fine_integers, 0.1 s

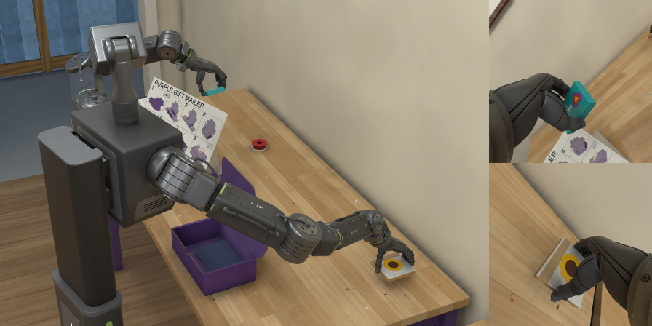R 633 -410 834, -2 -9 -100, 98 -22 0, 81, tips 13 -6 104, 18 92 102, 3 92 104, -10 92 101, -23 84 88. L 487 237 1192, 16 -6 -99, -93 34 -17, 49, tips 12 -9 105, 17 -71 105, 4 -70 106, -10 -66 102, -23 -67 91. Base. Camera -714 -1438 2118, 54 68 -50, 78 -62 0
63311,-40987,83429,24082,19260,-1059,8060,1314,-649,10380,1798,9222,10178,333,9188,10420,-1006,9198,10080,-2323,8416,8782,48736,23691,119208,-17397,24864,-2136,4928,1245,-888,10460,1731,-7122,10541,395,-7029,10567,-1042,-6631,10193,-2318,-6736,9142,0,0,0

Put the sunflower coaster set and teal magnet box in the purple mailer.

62487,-40352,87411,23842,19598,-932,7092,1071,1440,10481,1766,7639,10583,338,8050,10558,-953,8726,10212,-2373,8535,8662,48689,23699,119231,-17399,24864,-2128,3426,1325,-3834,9755,1718,-6056,10457,437,-5465,10101,-1041,-6399,10241,-2316,-6721,9143,-1,-2,0
